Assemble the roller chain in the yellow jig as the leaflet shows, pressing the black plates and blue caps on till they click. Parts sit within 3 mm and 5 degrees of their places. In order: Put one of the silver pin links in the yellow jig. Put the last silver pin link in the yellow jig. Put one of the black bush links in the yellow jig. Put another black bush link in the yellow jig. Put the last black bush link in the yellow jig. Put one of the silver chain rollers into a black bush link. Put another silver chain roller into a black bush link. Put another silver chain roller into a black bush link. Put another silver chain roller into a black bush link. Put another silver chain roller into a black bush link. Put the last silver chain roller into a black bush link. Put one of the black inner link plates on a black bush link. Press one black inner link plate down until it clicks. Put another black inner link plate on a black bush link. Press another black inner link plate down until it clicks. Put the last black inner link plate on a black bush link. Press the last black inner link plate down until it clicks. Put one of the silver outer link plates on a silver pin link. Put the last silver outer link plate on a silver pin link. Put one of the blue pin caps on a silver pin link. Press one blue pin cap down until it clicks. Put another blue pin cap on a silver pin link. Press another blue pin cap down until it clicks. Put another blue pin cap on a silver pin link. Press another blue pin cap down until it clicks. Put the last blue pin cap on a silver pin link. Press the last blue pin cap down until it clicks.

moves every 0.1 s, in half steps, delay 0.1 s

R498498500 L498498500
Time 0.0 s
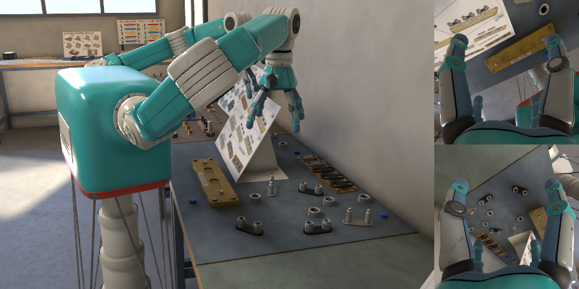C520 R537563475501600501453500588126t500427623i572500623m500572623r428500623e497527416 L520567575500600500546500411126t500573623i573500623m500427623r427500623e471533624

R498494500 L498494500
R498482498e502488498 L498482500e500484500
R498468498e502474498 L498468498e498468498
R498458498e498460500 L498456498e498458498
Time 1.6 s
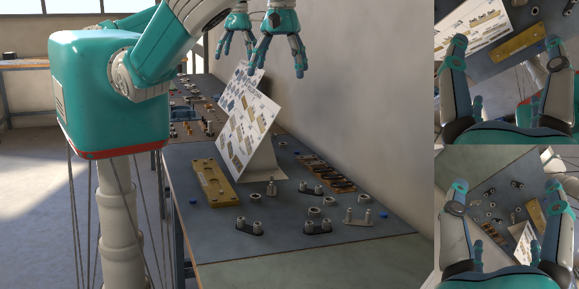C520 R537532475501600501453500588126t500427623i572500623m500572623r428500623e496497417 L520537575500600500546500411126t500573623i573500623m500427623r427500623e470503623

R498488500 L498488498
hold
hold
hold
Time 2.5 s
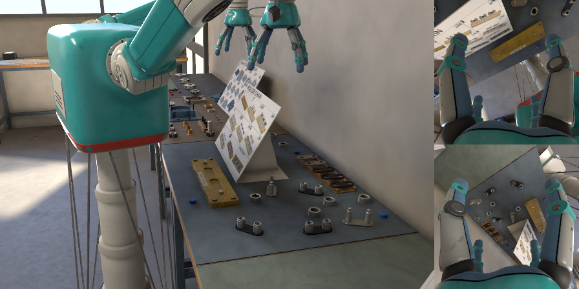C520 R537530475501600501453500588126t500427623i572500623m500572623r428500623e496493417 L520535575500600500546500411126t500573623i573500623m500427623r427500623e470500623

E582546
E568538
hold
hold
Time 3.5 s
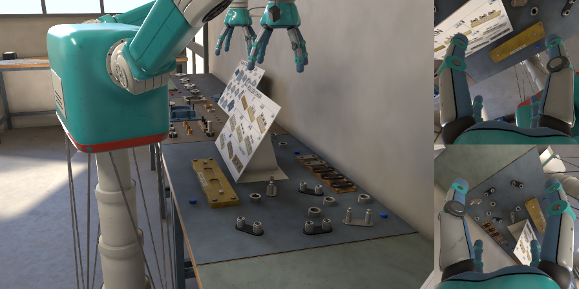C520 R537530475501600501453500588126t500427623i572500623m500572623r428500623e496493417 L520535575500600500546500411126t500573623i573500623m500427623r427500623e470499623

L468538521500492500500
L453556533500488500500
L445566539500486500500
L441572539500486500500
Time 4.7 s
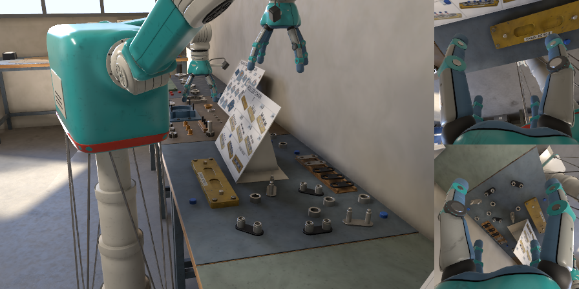C520 R537530475501600501453499588126t500427623i572500623m500572623r428500623e496493417 L488578598501600500570499429126t500573623i573500623m500427623r427500623e451520659

L453572552499484502500
L456572555500486500500
L458574556500486500500
L458574556502486501500
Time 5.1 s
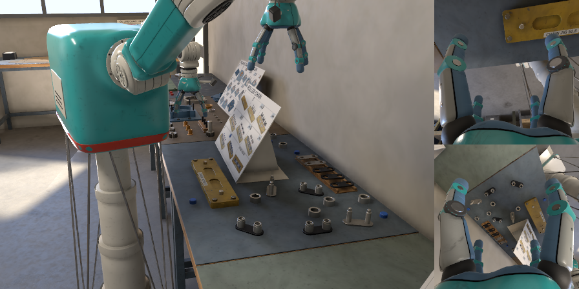C520 R537530475501600501453499588126t500427623i572500623m500572623r428500623e496493417 L478595610500600500578500437126t500573623i573500623m500427623r427500623e439529668

L458572556502486501500
L465558547500488500500
L476540534500490500500e464508513
L486520516e484504505
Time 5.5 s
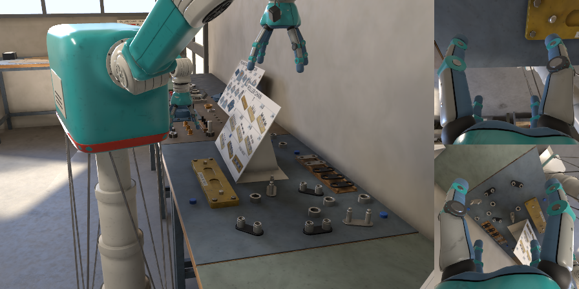C520 R537530475501600501453500588126t500427623i572500623m500572623r428500623e496493417 L470610621500600500584500445126t500573623i573500623m500427623r427500623e426537674

L496504505e496502501
hold
hold
hold
hold
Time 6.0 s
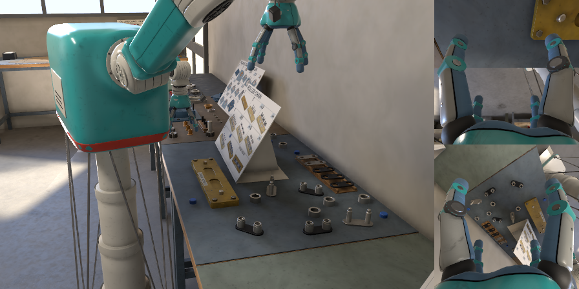C520 R537530475501600501453500588126t500427623i572500623m500572623r428500623e496493416 L469612623500600500584500446126t500573623i573500623m500427623r427500623e423537675

L501496498
hold
hold
L498496499
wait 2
B500500505
B500500518
B499500536
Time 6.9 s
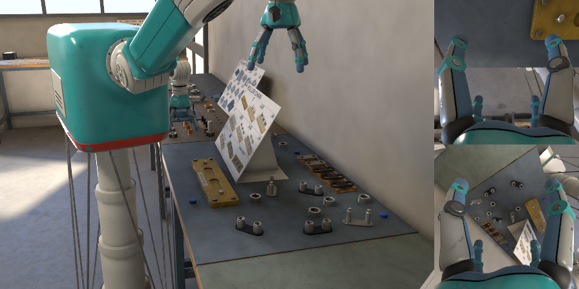C520 R537530475501600501453500588126t500427623i572500623m500572623r428500623e496493417 L469611623500600500584500446126t500573623i573500623m500427623r427500623e423537675

R497498501 B499501552
L497498501 B499502559
R503498503 B499503560
B499504554
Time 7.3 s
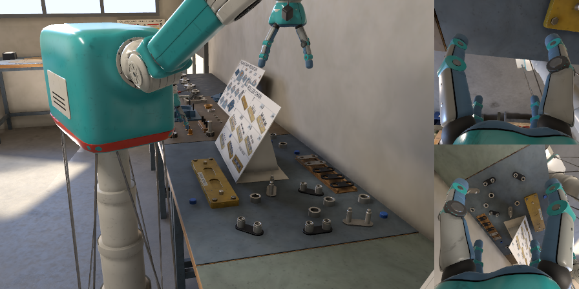C520 R543530489501600501442500582126t500427623i572500623m500572623r428500623e511493426 L457611627500600500591500458126t500573623i573500623m500427623r427500623e405537672

B499506540
B499508521
R498498499
R496496495 L499498497
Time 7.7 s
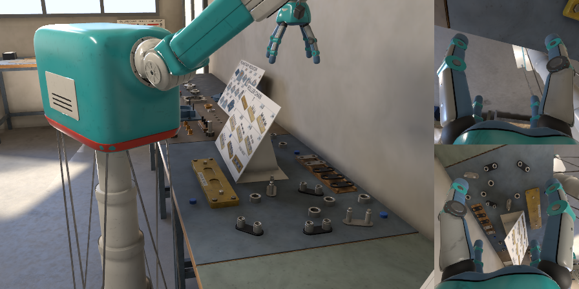C520 R549530503500600501433500574126t500427623i572500623m500572623r428500623e523492436 L446611629500600500595500469126t500573623i573500623m500427623r427500623e390537668

hold
hold
L502498501
hold
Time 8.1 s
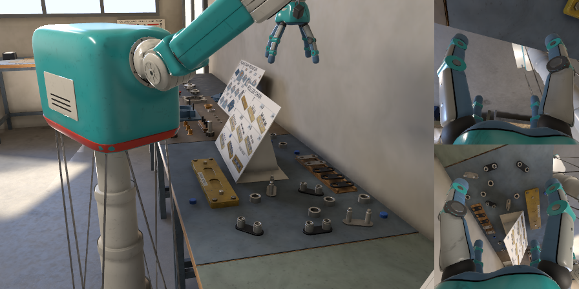C520 R548530502500600501433500574126t500427623i572500623m500572623r428500623e523493436 L446611628500600500595500469126t500573623i573500623m500427623r427500623e389537668

hold
hold
hold
R507514481500496500500t500502500i499500500m500499500r501500500 B500500500
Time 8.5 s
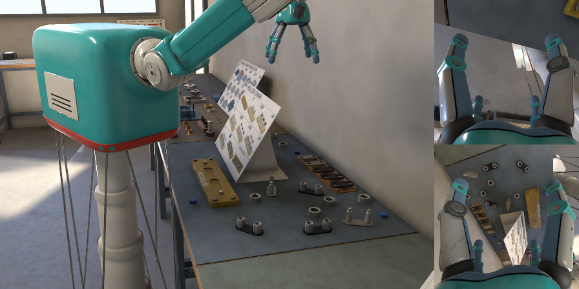C520 R548530502500600501433500574126t500427623i572500623m500572623r428500623e524493436 L446611628500600500595500469126t500573623i573500623m500427623r427500623e389537668

R514530459500492500500t500510500i490500500m500490500r510500500e560630477
R518540447500490500500t500512500i488500500m500488500r512500500e552642482
R523544443499490502500t500511500i489500500m500489500r511500500e512598474
R522546448499488502500t500508499i490500499m500490499r510500499e484562466
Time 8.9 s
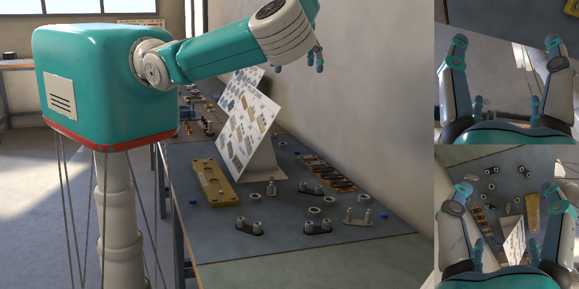C520 R551536495501600501429499571115t500436624i564500624m500564624r436500624e532514432 L445611628500600500595500469126t500573623i573500623m500427623r427500623e388537667

R525558443498486499500t500506500i489500500m500489500r511500500e475556465
R536572445498482499500t500505500i489500500m500489500r511500500e480562473
R548584467500480500500t500505500i490500500m500490500r510500500e488548485
R553588496500480500500t500506500i496500500m500496500r504500500e496520495
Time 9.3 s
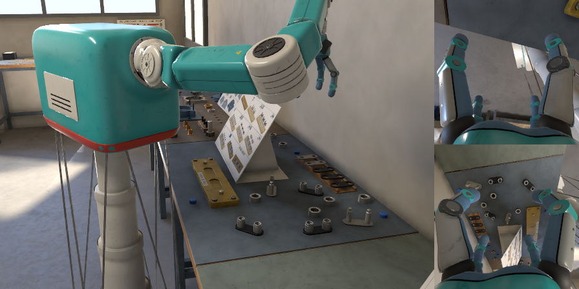C520 R558549484500600501422499562094t500444623i552500623m500552623r448500623e529528426 L445611628500600500595500469126t500573623i573500623m500427623r427500623e389537668

R550584525498482499500t500507500i496500500m500496500r504500500e509488508
R548578540498484499500t500502500i492500499m500492499r508500499e526474526
R549578539500484500500t500499500i498500500m500498500r502500500
R552582534501484498500t500502500
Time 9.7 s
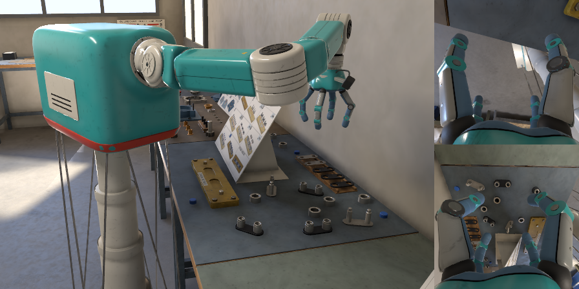C520 R569568488499600500414499551081t500451623i546500623m500546623r454500623e531528428 L446611628500600500595500469126t500573623i573500623m500427623r427500623e389537668

R554586528501484498500t500504500i497500500m500497500r503500500
R552590522501484498500t500516498i479500496m500479496r521500496
R551592514501484498500t500502500i499500500m500499500r501500500
R549590508500484500500i506500500m500506500r494500500
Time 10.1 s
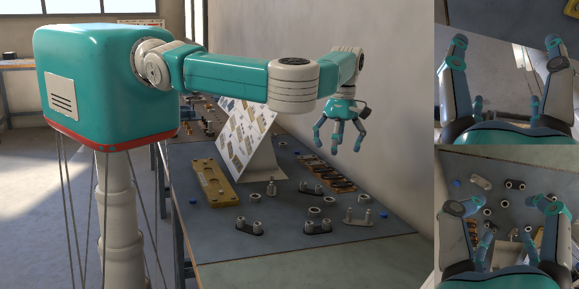C520 R581588494499600500408499540071t500455623i540500623m500540623r460500623e538537436 L446611628500600500595500469126t500573623i573500623m500427623r427500623e389537668

R551592507500486500500
R552592505499486497500
R551592502499484497500i503500500m500503500r497500500
R548590503500484500500
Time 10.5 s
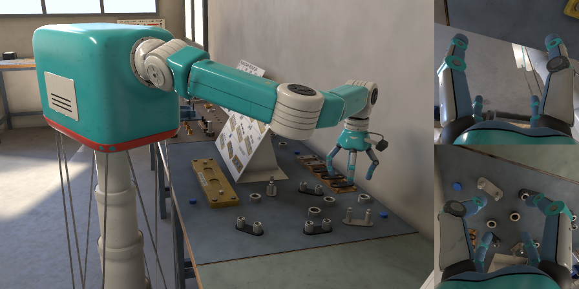C520 R593608496499600500404499529077t500454623i544500623m500544623r456500623e542551445 L446611628500600500595500469126t500573623i573500623m500427623r427500623e389537668

R537578502500488500500
R523560501499492497500
R510532499
R501508498
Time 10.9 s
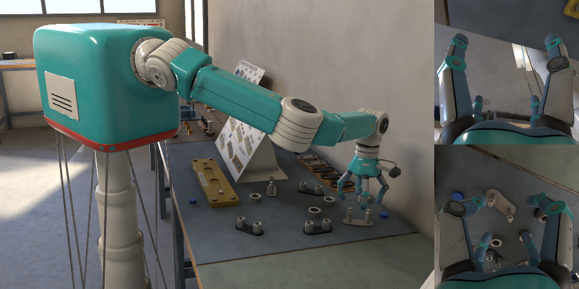C520 R602626497500600500402500520078t500454623i545500623m500545623r455500623e544561455 L446611629500600500595500469126t500573623i573500623m500427623r427500623e389537668

hold
hold
hold
hold
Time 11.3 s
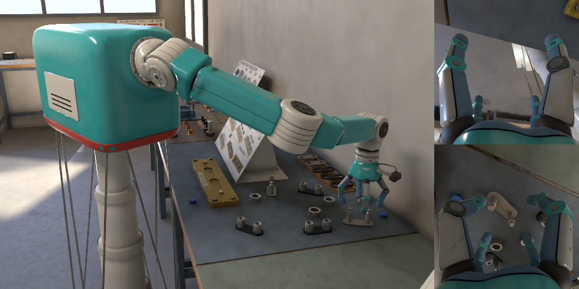C520 R602628497500600500402500520078t500454623i545500623m500545623r455500623e544561455 L446611629500600500595500469126t500573623i573500623m500427623r427500623e389537668

R498496499
R497494498
hold
hold
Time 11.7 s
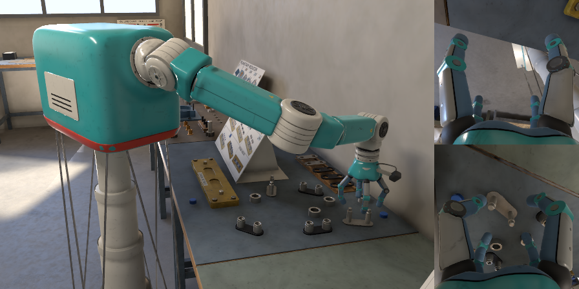C520 R602627497500600500402500520078t500454623i545500623m500545623r455500623e544561455 L446611628500600500595500469126t500573623i573500623m500427623r427500623e389537668

hold
R503506509
R506518520502502501500
R504532517
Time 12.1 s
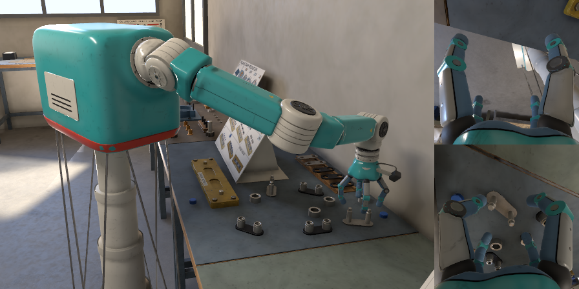C520 R602628498500600500402500520078t500454623i545500623m500545623r455500623e544562456 L446611628500600500595500469126t500573623i573500623m500427623r427500623e389537668

R501542506500500500500
R498544499
R498538499
R499520497
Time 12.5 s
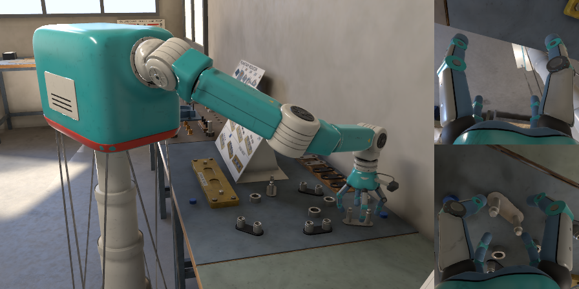C520 R603637500499600500402499520078t500454623i545500623m500545623r455500623e544566461 L446611628500600500595500469126t500573623i573500623m500427623r427500623e389537668

hold
hold
R498498499t500504500i496500500m500496500r504500500
Rt500512500i488500500m500488500r512500500
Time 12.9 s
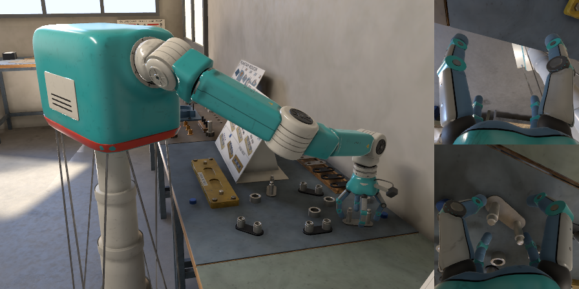C520 R603640500500600500402500520078t500454623i545500623m500545623r455500623e543567462 L446611628500600500595500469126t500573623i573500623m500427623r427500623e389537668

Rt500512500i488500500m500488500r512500500
Rt500512500i488500500m500488500r512500500
Rt500503499i497500499m500497499r503500499
Rt500508497i491500497m500487497r509500497
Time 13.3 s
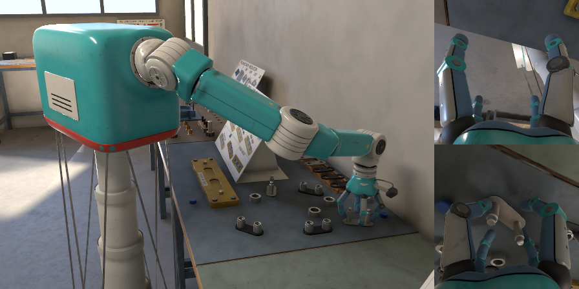C520 R603640500500600500402500520061t500463624i535500623m500538623r465500623e543567462 L446611629500600500595500469126t500573623i573500623m500427623r427500623e389537668

Rt500515495i484500494m500478493r516500494
Rt500517495i482500494m500475492r518500494
Rt500519494i484500494m500473491r516500494
Rt500520494i491500497r509500497
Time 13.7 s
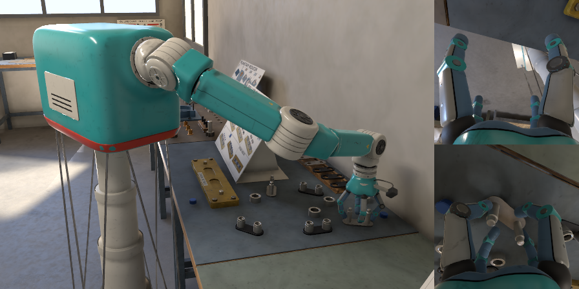C520 R603640500500600500402500520059t500464623i521500619m500537623r479500619e543567462 L446611628500600500595500469126t500573623i573500623m500427623r427500623e389537668

Ri496500499r504500499
Rt500519494i499500501r501500501
hold
R498494499
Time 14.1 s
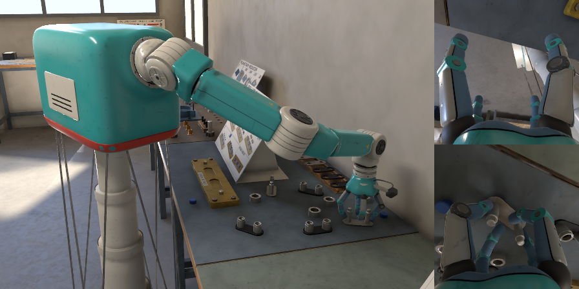C520 R603640500500600500402500520059t500465623i513500616m500537623r487500616e543567462 L446611628500600500595500469126t500573623i573500623m500427623r427500623e389537668

R498480499
R500466500
R500462500
R500464500
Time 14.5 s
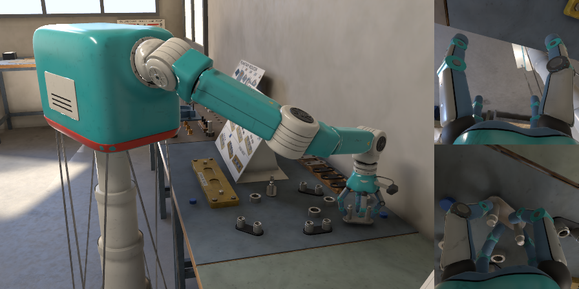C520 R603637500500600500402500520059t500465623i513500617m500537623r487500617e544566460 L446611628500600500595500469126t500573623i573500623m500427623r427500623e389537668

R499476497
hold
R498496499
hold
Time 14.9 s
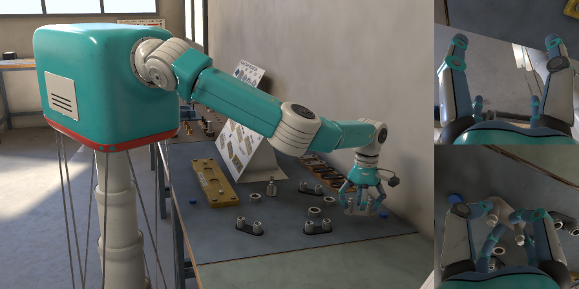C520 R603632500500600500402500520059t500465623i513500617m500537623r487500617e544564459 L446611628500600500595500469126t500573623i573500623m500427623r427500623e389537668

hold
hold
hold
R497498501
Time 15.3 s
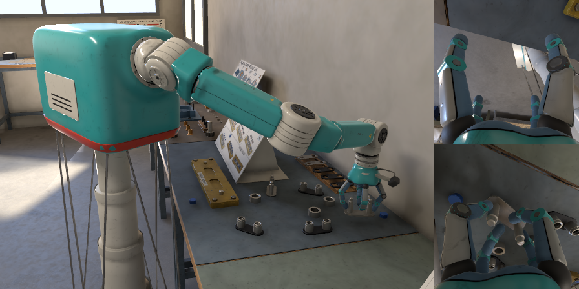C520 R603632500500600500402500520059t500465623i513500617m500537623r487500617e544564459 L446611628500600500595500469126t500573623i573500623m500427623r427500623e389537668

hold
hold
hold
Re503492499
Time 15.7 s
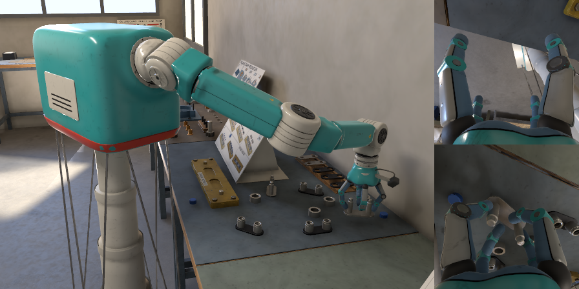C520 R603632500500600500402500520059t500465623i513500617m500537623r487500617e544564459 L446611628500600500595500469126t500573623i573500623m500427623r427500623e389537668

Re509476497
Re514466497
R500494500e514464500
Re515466503
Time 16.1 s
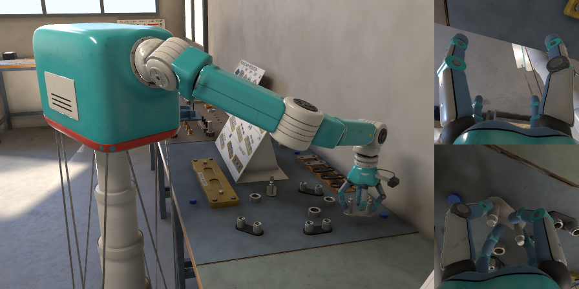C520 R602632500500600500402500520059t500465623i513500617m500537623r487500617e546560459 L446611628500600500595500469126t500573623i573500623m500427623r427500623e389537668

Re513464501
Re514464504
R499494497e511466505
Re510468507
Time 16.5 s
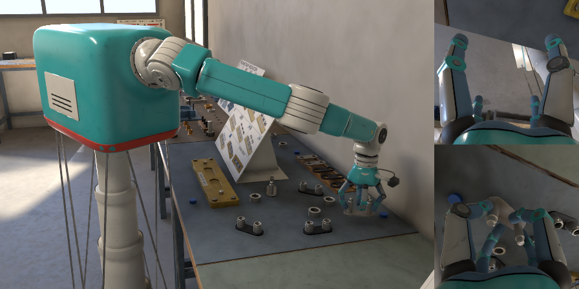C520 R603632500500600500402500520059t500465623i513500617m500537623r487500617e549552459 L446611628500600500595500469126t500573623i573500623m500427623r427500623e389537668

Re513470513
Re510472511
Re512472515
R498496499e509472513
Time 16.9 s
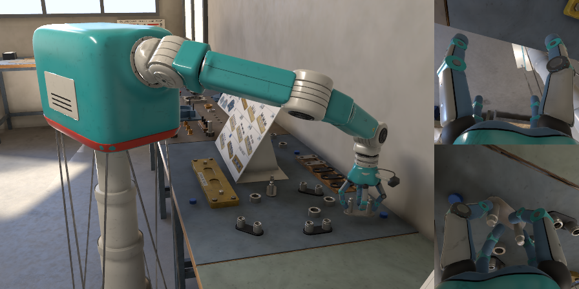C520 R603632500500600500402500521059t500465623i513500617m500537623r487500617e551545461 L446611629500600500595500469126t500573623i573500623m500427623r427500623e389537668

Re509472515
Re508472517
Re510476521
hold
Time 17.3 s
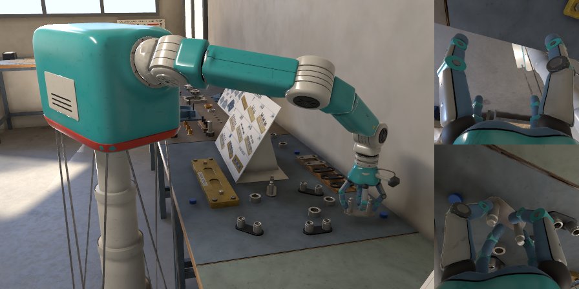C520 R603632500500600500402500521059t500465623i513500617m500537623r487500617e553539465 L446611628500600500595500469126t500573623i573500623m500427623r427500623e389537668

hold
hold
hold
hold
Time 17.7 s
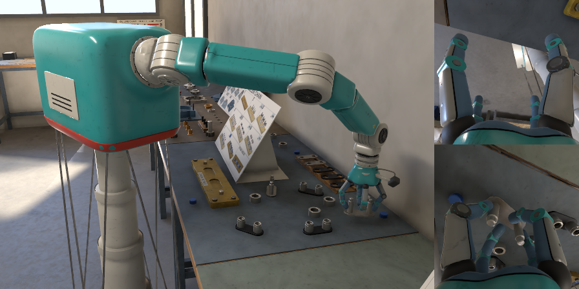C520 R603632500499600500402499521059t500465623i513500617m500537623r487500617e553538466 L446611628500600500595500469126t500573623i573500623m500427623r427500623e389537668

R479486510501506498500
R456478524501514498500
R431478536500522500500e499460487
R415482547500528500500e500464493
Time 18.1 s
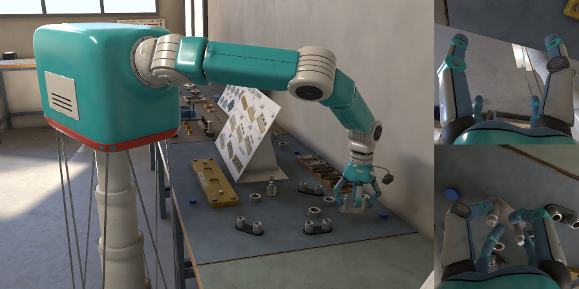C520 R598630503500600500403500525059t500465623i513500617m500537623r487500617e553534464 L446611628500600500595500469126t500573623i573500623m500427623r427500623e389537668

R407484552500530500500e498472499
R407486552500532500500e501478506
R405488551500532500500
R406486553500532500500
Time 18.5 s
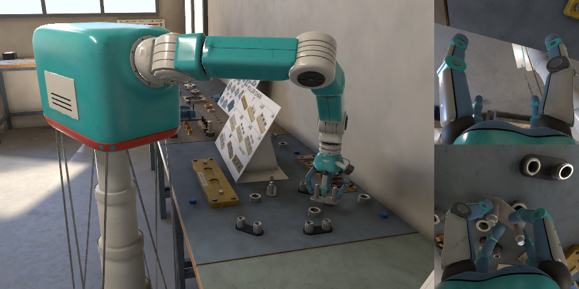C520 R578628513500600500411500546059t500465623i513500617m500537623r487500617e553527464 L446611628500600500595500469126t500573623i573500623m500427623r427500623e389536668

R407484552500532500500
R406486553502532501500
R407490552502532501500
R407492552500532500500e510512547
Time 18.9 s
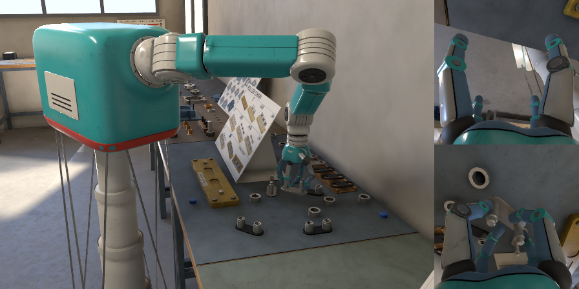C520 R558625524500600500424500565059t500465623i513500617m500537623r487500617e554527467 L446611628500600500595500469126t500573623i573500623m500427623r427500623e389537668

R406492553500532500500e512514555
R406494553500532500500e509524556
R405498551500532500500e506532564
R405500551500532500500e503536573
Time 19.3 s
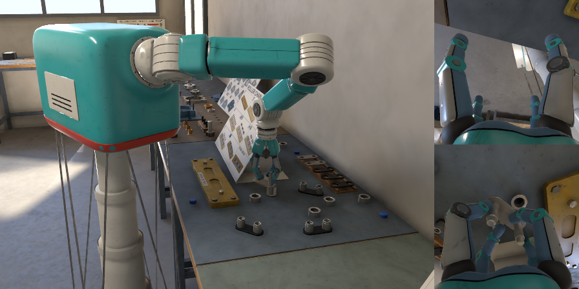C520 R537625535500600500441500581059t500465623i513500617m500537623r487500617e556531478 L446611629500600500595500469126t500573623i573500623m500427623r427500623e389537668

R407502552500532500500e499540575
R406506554502532501500e491548580
R406508549502532501500
R413512546500530500500
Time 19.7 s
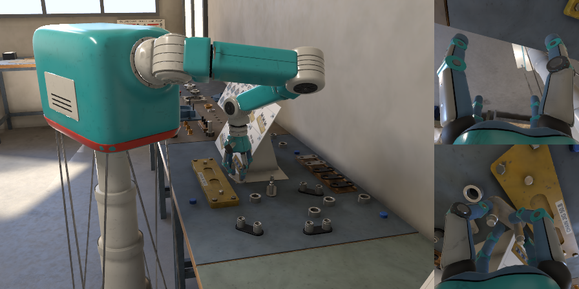C520 R516626547500600500462500593059t500465623i513500617m500537623r487500617e555540495 L446611629500600500595500469126t500573623i573500623m500427623r427500623e389537668

R439526532500522500500
R468534517500512500500
R488522504
R496506500
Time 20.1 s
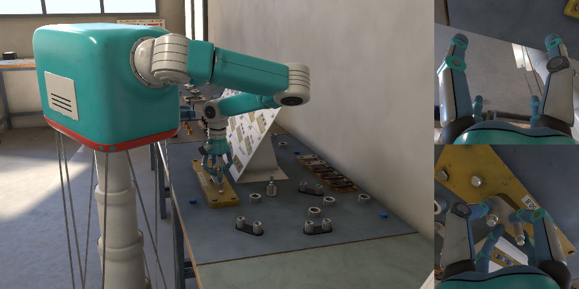C520 R503632554500600500478500597059t500465623i513500617m500537623r487500617e551550507 L446611629500600500595500469126t500573623i573500623m500427623r427500623e389537668

hold
hold
R497496505493504488500
R493498510488506478500
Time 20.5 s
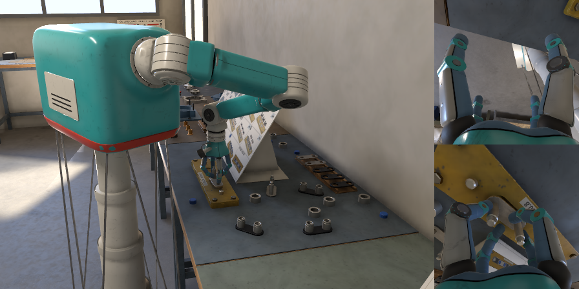C520 R502633554500600500478500598059t500465623i513500617m500537623r487500617e550552508 L446611629500600500595500469126t500573623i573500623m500427623r427500623e389537668

R492500512489504481500
R494500506491502487500
R496500500
R493500500
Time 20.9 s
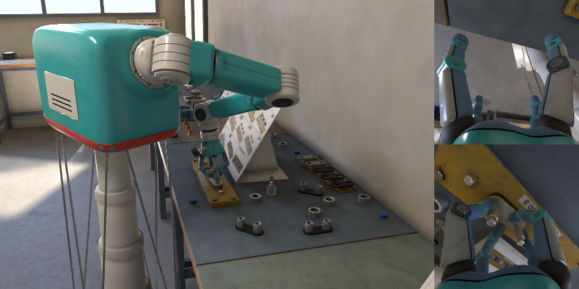C520 R501634556513599492482510598059t500465623i513500617m500537623r487500617e546553517 L446611629500600500595500469126t500573623i573500623m500427623r427500623e389537668

R497500501505500508500
R502502497512500515500
R506502494514500519500
R506502494512500518500
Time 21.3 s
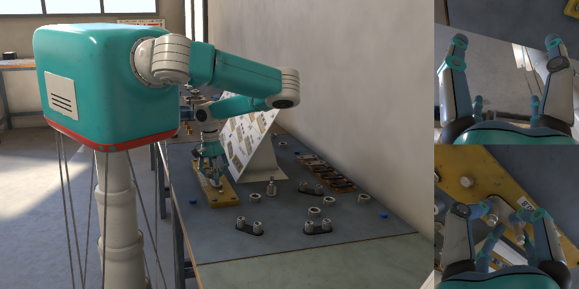C520 R501635556508600495482506598059t500465623i513500617m500537623r487500617e547554514 L446611629500600500595500469126t500573623i573500623m500427623r427500623e389537668

R502500497507500512500
hold
hold
R498500499
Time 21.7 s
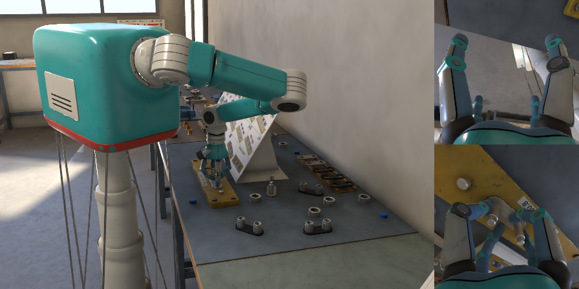C520 R502635555499600501481499598059t500465623i513500617m500537623r487500617e550554508 L446611628500600500595500469126t500573623i573500623m500427623r427500623e389537668

R498504499t500514496m500479494
Rt500505499m500493499
Rt500499500i501500500m500501500r499500500
Rt500498500i502500500m500502500r498500500
